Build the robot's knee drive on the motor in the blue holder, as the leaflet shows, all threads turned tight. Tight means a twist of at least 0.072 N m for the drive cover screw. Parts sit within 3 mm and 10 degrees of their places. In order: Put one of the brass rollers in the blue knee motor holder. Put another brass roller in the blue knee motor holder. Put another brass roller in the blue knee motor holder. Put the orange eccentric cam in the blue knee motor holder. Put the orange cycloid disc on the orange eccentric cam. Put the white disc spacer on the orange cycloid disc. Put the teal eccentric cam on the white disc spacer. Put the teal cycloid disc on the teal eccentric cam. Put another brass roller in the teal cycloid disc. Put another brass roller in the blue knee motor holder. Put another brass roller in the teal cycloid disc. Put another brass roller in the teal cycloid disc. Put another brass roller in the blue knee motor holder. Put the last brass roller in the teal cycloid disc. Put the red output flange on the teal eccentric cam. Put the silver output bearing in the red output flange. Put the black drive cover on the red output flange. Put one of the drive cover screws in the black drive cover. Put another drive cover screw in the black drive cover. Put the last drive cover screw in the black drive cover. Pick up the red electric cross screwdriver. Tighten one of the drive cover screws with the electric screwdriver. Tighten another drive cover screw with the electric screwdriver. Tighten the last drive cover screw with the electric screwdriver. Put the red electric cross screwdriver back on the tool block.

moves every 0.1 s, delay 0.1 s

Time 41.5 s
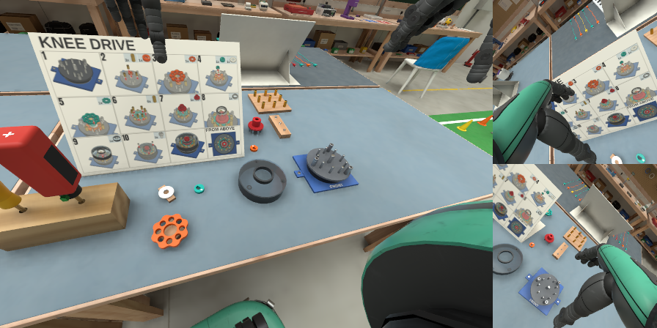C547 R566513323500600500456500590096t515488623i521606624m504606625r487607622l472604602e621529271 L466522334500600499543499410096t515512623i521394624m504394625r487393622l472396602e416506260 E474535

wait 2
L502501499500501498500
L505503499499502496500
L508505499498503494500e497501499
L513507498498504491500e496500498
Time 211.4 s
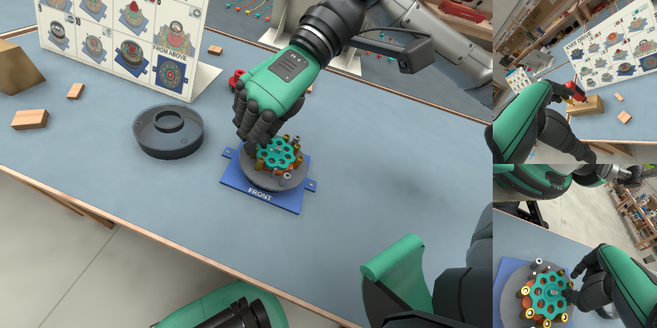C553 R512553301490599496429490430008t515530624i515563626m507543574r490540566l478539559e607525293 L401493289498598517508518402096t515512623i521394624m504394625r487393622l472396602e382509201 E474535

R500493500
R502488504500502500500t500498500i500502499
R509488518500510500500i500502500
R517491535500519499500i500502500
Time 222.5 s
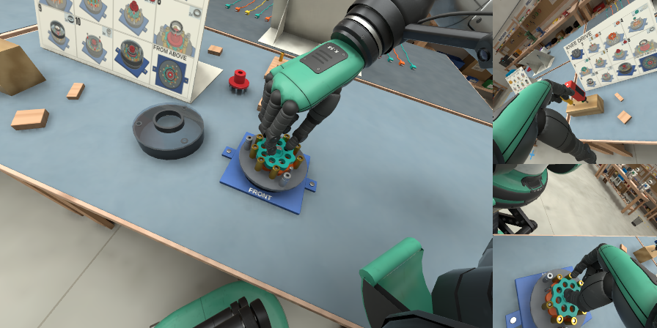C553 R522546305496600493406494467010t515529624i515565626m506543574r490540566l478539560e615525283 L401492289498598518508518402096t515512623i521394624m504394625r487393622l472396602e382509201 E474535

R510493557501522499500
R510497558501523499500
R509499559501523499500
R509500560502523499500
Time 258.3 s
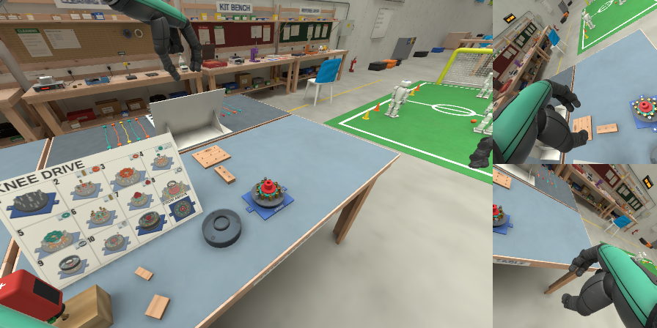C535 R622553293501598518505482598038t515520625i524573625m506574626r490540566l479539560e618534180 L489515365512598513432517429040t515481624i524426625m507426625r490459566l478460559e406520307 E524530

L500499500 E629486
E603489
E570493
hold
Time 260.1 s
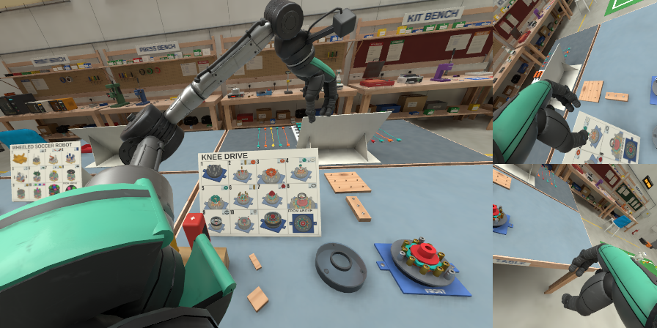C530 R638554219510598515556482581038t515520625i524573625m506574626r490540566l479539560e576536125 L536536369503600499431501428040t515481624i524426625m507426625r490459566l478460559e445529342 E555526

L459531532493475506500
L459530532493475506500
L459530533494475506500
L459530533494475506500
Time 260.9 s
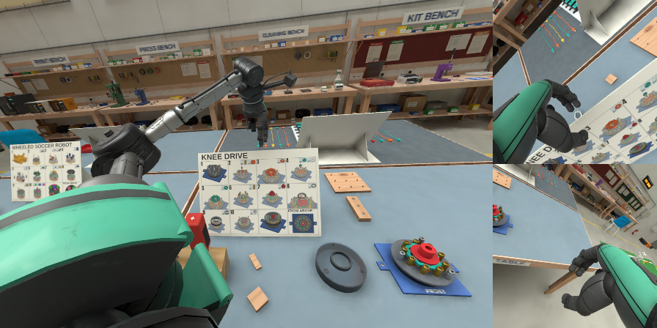C530 R638554219510598515556482581038t515520625i524573625m506574626r490540566l479539560e576536125 L505558392498598480488480403040t515481624i524426625m507426625r490459566l478460559e433535338 E555526

L492506506
L498501502500499500500
L500499500
hold
hold
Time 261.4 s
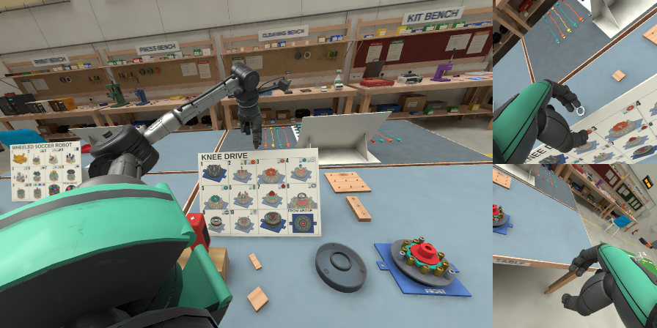C530 R638554219510598515556482581038t515520625i524573625m506574626r490540566l479539560e576536125 L503560394499598479492479403040t515481624i524426625m507426625r490459566l478460559e432535337 E555526

hold
L497505495
L495510491
L496515493
L499519498
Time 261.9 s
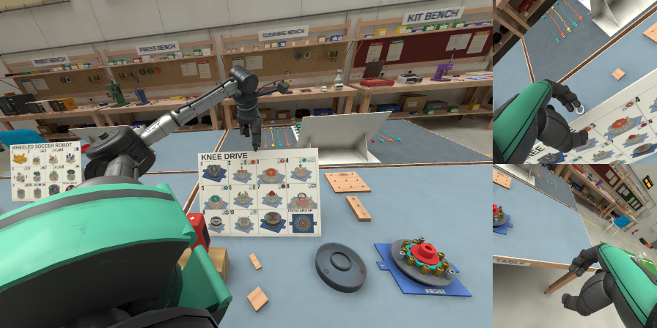C530 R638554219510598515556482581038t515520625i524573625m506574626r490540566l479539560e576536125 L502563392499598480492479402040t515481624i524426625m507426625r490459566l478460559e429536336 E555526

L501519500
L500515501
L500508500
hold
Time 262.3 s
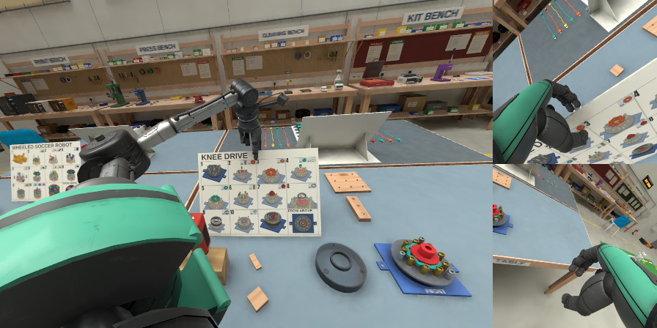C530 R638555219510598515556482581038t515520625i524573625m506574626r490540566l479539560e576536125 L501570392498598479492479403040t515481624i524426625m507426625r490459566l478460559e428536335 E555526

L500500500
L500500500t500497500i500502500m500502500
Lt500495500i500504500m500505500
Li500504500
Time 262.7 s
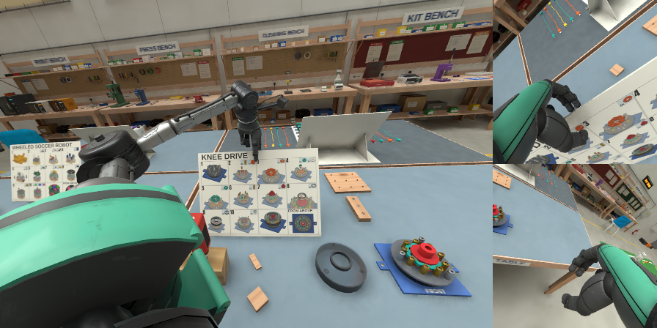C530 R638554219510598515556482581038t515520625i524573625m506574626r490540566l479539560e576536125 L502570391499598479492479402034t515477624i524428625m507429625r490459566l478460559e428536335 E555526

Lt500496500i500504500m500505500
Lt500496500i500504500m500505500
Li500504500
Lt500496500i500504500m500505500
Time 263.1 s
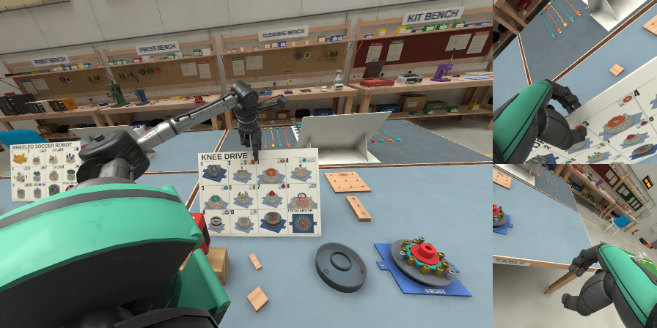C530 R638554219510598515556482581038t515520625i524573625m506574626r490540566l479539560e576536125 L502570391499598479492479402025t515473624i524433625m507434625r490459566l478460559e428536335 E555526

Lt500496500i500504500m500505500
Lt500496500i500504500m500505500
Lt500496500i500504500m500505500
Lt500496500i500504500m500505500
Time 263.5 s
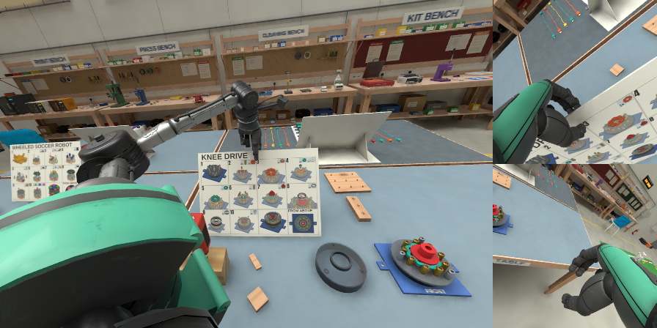C530 R638554219510598515556482581038t515520625i524573625m506574626r490540566l479539560e576536125 L502570391499598479492479402016t515469624i524437625m507440625r490459566l478460559e428536335 E555526

Lt500496500i500504500m500505500
Lt499496500i500505500m500505500
Lt499496500i500505500m500505500
Lt500496500i500505500m500505500
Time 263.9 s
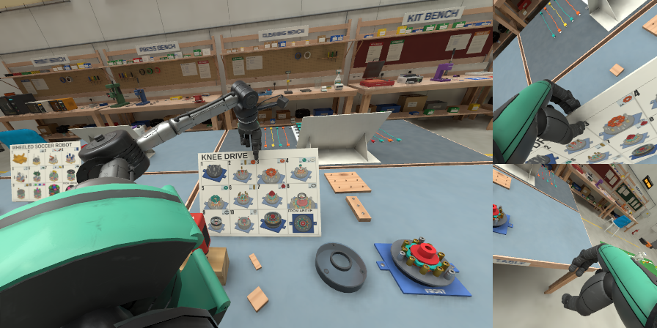C530 R638554219510598515556482581038t515520625i524573625m506574626r490540566l479539560e576536125 L502570391499598479492479402004t515464624i524444625m507446626r490459566l478460559e428536335 E555526

Lt500495500i500505500
Lt500499500i500505500m499500500
Lt501493498i499503499m499505498
Lt502480492i498508496m498511494r500500498l501500498
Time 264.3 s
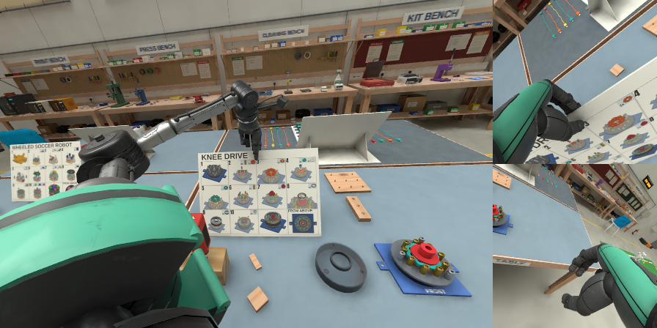C530 R638554219510598515556482581038t515520625i524573625m506574626r490540566l479539560e576536125 L502570391499598479492479402000t515462625i524447626m506447626r490459566l478460559e428536335 E555526

Lt504469484i496513492m498517490r500500497
Lt505467482i497514492m499517489l501500497
Lt505468483i497515493m499518489r500500497
Lt504470484r500500497l501500498
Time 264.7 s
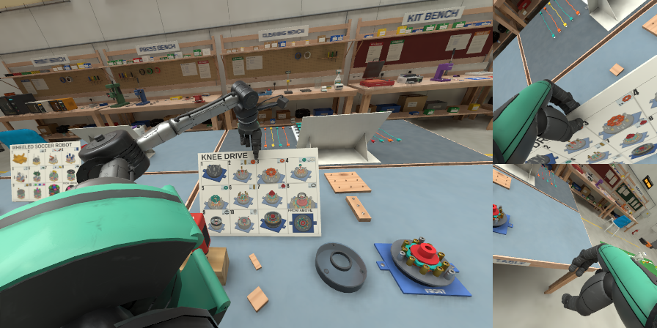C530 R638554219510598515556482581038t515520625i524573625m506574626r490540566l479539560e576536125 L502571391499598479492479403000t515459623i524447625m506448626r490460562l479460556e428536335 E555526

Ll500500498
L500498500r500500497l500500498
hold
Lr500499497l500499498
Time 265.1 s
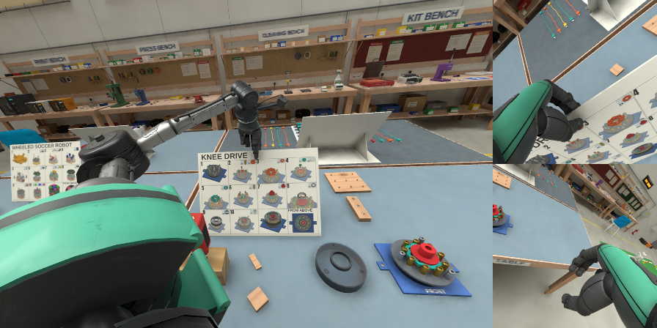C530 R638554219510598515556482581038t515520625i524573625m506574626r490540566l479539560e576536125 L502570391499598479492479403000t515459623i523447625m506448626r490460559l479460554e428536335 E555526

hold
hold
L506499499r500499498l500499498
L513499499
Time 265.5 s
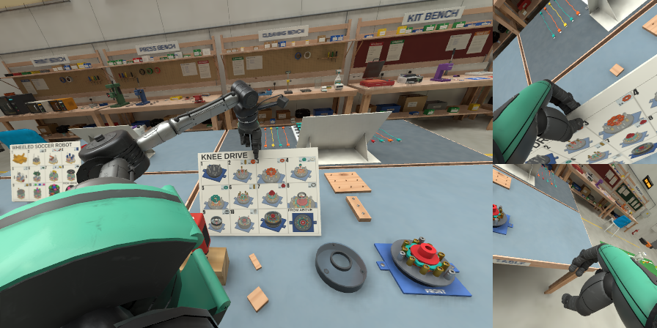C530 R638554219510598515556482581038t515520625i524573625m506574626r490540566l479539560e576536125 L503570391499598479492479403000t515459623i523447625m506448626r490458557l478459552e429536335 E555526

L521499498
L527499497m498519489r499498499
L532499496
L534499496
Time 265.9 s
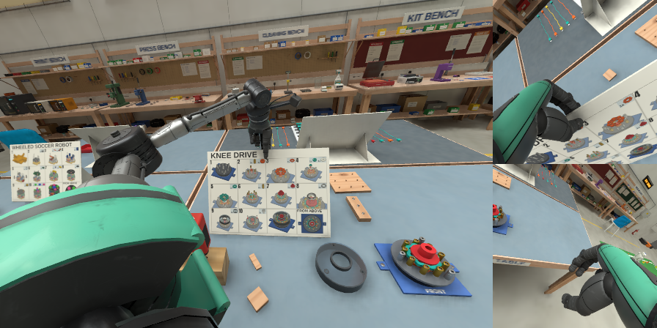C530 R638554219510598515556482581038t515520625i524573625m506574626r490540566l479539560e576536125 L515570390498598479492479403000t515459623i523448625m507448626r490457556l478458551e437536339 E555526

L535499497
L535499497
L531499496
L526499496
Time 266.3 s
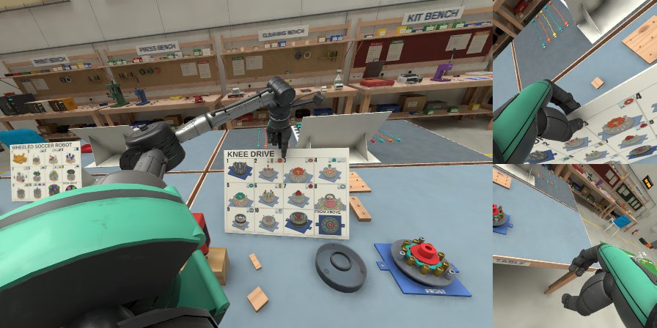C530 R638554219510598515556482581038t515520625i524573625m506574626r490540566l479539560e576536125 L529570389498598479492479403000t515460623i523448625m507448626r490457556l478458551e449535344 E555526

L519499498
L513499499t503477489i498511495m498515491
L507499499t501492497i499504498m499505497
Lt500501500i500499500m500499500
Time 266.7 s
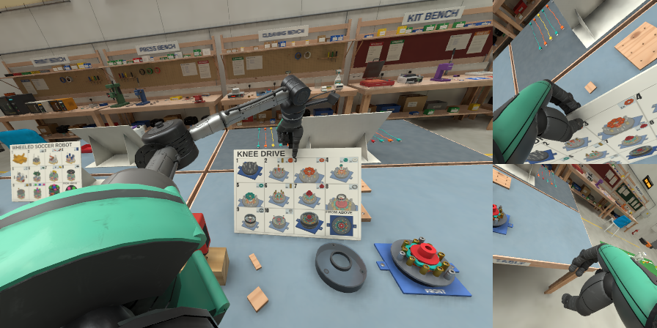C530 R638554219510598515556482581038t515520625i524573625m506574626r490540566l479539560e576536125 L535570388498598479492479403000t515461624i524447625m506447626r490457556l478458551e454535345 E555526

Li500498500
Lt500501500i500498500m500498500
Lt500502500i499498500m500498500
Lt500506500i500495500m500494499r500501501l500501501
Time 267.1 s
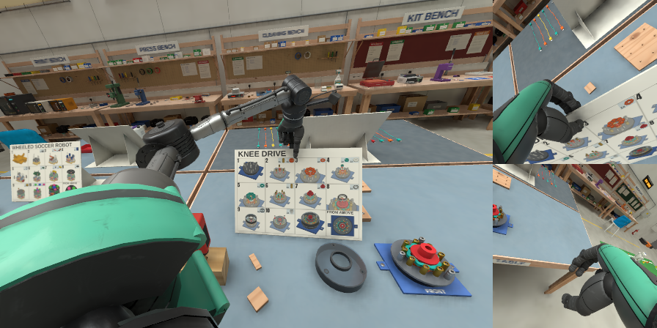C530 R638554219510598515556482581038t515520625i524573625m506574626r490540566l479539560e576536125 L535570388499598479492479402004t514463624i523444625m507443626r490457556l478458551e454535345 E555526

Lt500511500i500487500m500487498r500501502l500500503
Lt500515501i501482500m500481498r500502506l500501503
Lt500514500i500485500r500501504l501502506
Li500492500m500493500r500502506
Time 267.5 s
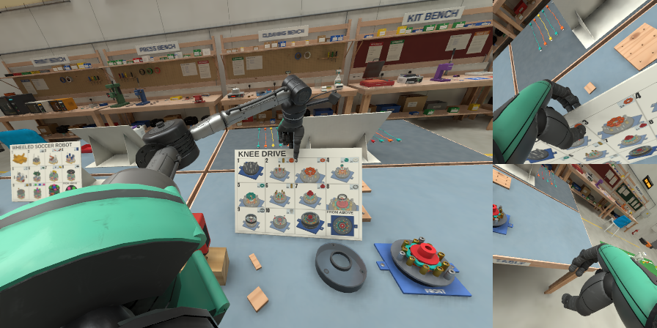C530 R638554219510598515556482581038t515520625i524573625m506574626r490540566l479539560e576536125 L535570388499598479492479402035t514477624i524427625m507426624r490459560l478460555e454535345 E555526

Lt501504500i500498500m500499501r500501505l500500503
Ll501500502
hold
Lr500500501l501500501
Ll500500501
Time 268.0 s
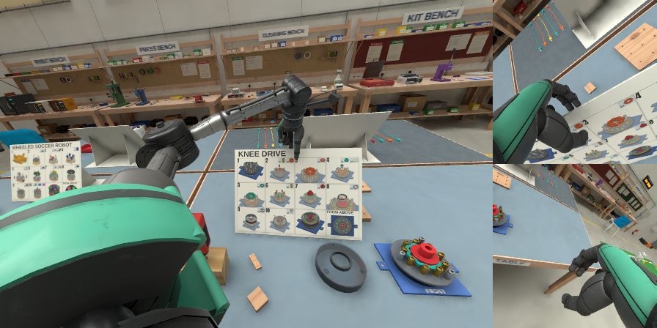C530 R638554219510598515556482581038t515520625i524573625m506574626r490540566l479539560e576536125 L535570388499598479492479402041t515481624i524425625m507425625r490460566l479461559e454535345 E555526

hold
L500498500
L500491500
L500483500
L500477500
L497475502500501500500t500503500i500497500m500497500
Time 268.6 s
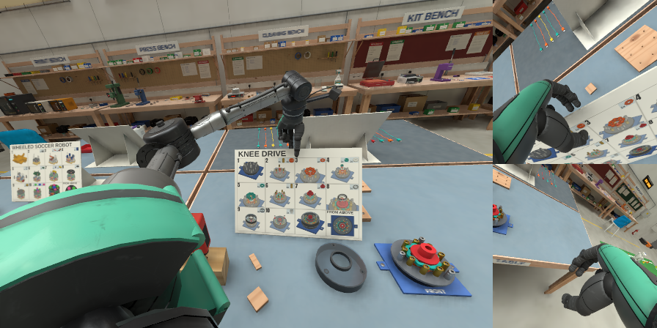C530 R638554219510598515556482581038t515520625i524573625m506574626r490540566l479539560e576536125 L535565388499598479492479402041t515481624i524425625m507425625r490460566l478461560e456534345 E555526

L484483513501507500500t500509500i500491500m500492500e489493498
L469494526502513500500t500510500i500491500m500491500
L458499536503518499500t500507500
L454502540504520499500
